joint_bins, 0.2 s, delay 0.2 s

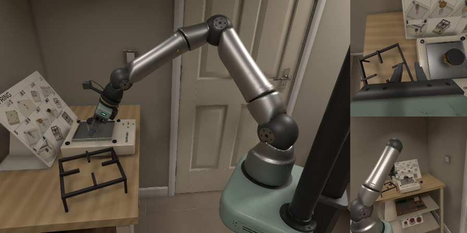R joints 26 43 59 102 124 -29 21, 627 214 160, 43 32 -84, 62 -79 1, 32. Torso joints 550. Base. Camera 25 686 582, 43 -78 -45, -87 -50 4

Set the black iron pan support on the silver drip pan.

118 136 130 129 127 118 117 74 128 128 128 128
